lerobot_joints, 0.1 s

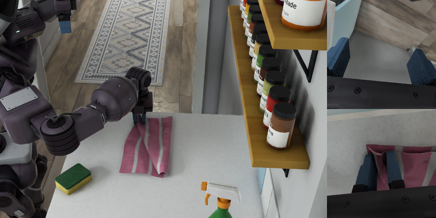R joints 98 95 -47 113 -81 93 -35, 680 -349 14, -1 1 -100, 99 -17 -1, 19. L joints 158 41 -56 111 -51 106 -65, 456 -52 269, 0 0 -100, 0 100 0, 94. Torso joints 54. Camera 501 -1605 990, 17 79 -59, 98 -20 1
{"right_j1.pos": 98.4, "right_j2.pos": 95.3, "right_j3.pos": -47.2, "right_j4.pos": 113.0, "right_j5.pos": -81.4, "right_j6.pos": 93.4, "right_j7.pos": -35.1, "right_grip.pos": 20, "left_j1.pos": 158.2, "left_j2.pos": 40.9, "left_j3.pos": -56.1, "left_j4.pos": 110.7, "left_j5.pos": -51.5, "left_j6.pos": 105.5, "left_j7.pos": -64.5, "left_grip.pos": 100, "t1.pos": 54.4}

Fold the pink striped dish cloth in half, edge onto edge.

{"right_j1.pos": 98.7, "right_j2.pos": 94.3, "right_j3.pos": -47.5, "right_j4.pos": 111.9, "right_j5.pos": -81.9, "right_j6.pos": 94.2, "right_j7.pos": -35.4, "right_grip.pos": 10, "left_j1.pos": 158.2, "left_j2.pos": 40.8, "left_j3.pos": -56.1, "left_j4.pos": 110.6, "left_j5.pos": -51.5, "left_j6.pos": 105.6, "left_j7.pos": -64.5, "left_grip.pos": 100, "t1.pos": 54.2}
